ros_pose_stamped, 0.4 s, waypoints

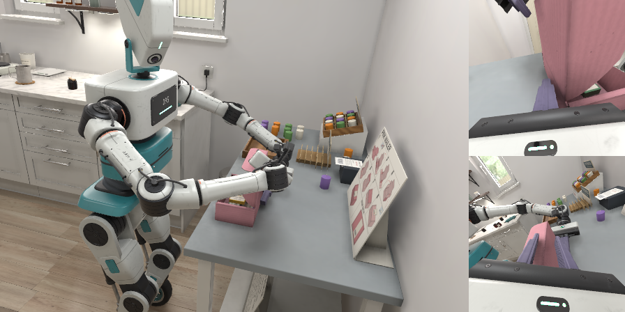R 512 -22 1057, -22 93 -30, 83 1 -55, 42. L 519 8 893, -14 -91 -38, -99 15 2, 0. Base. Camera 623 -1055 1554, -19 89 -42, 97 24 7
right_pose: {position: {x: 0.5123, y: -0.0219, z: 1.0572}, orientation: {x: -0.670, y: -0.450, z: -0.209, w: 0.552}}
right_gripper: {position: 0.0424}
left_pose: {position: {x: 0.5190, y: 0.0082, z: 0.8928}, orientation: {x: 0.546, y: -0.625, z: 0.358, w: 0.427}}
left_gripper: {position: 0.0000}
base: {forward: 0.0000, left: 0.0000, turn_left: 0.000}

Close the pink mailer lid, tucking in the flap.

right_pose: {position: {x: 0.4829, y: -0.0226, z: 1.0424}, orientation: {x: -0.654, y: -0.490, z: -0.254, w: 0.517}}
right_gripper: {position: 0.0421}
left_pose: {position: {x: 0.5191, y: 0.0082, z: 0.8927}, orientation: {x: 0.546, y: -0.625, z: 0.358, w: 0.427}}
left_gripper: {position: 0.0002}
base: {forward: -0.0001, left: -0.0001, turn_left: 0.000}
